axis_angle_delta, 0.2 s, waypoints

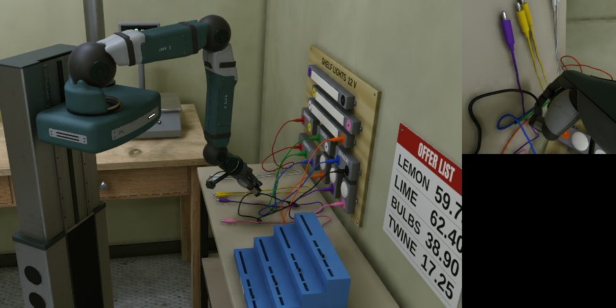R 365 409 44, 73 7 -68, -27 94 -19, 0, tips 18 38 106, 19 50 108, 7 44 65. Base. Camera 879 -1002 854, -37 83 -41, 91 41 2

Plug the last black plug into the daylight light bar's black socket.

position: 0.6 0.2 1.5; rotation: -0.85 0.47 -0.24 1.1; gripper: 0.0; thumb: 0.1 0.9 -0.4; index: 0.2 -0.8 -0.5; middle: 0.0 0.0 -0.1
base: 0.0 0.0 0.0
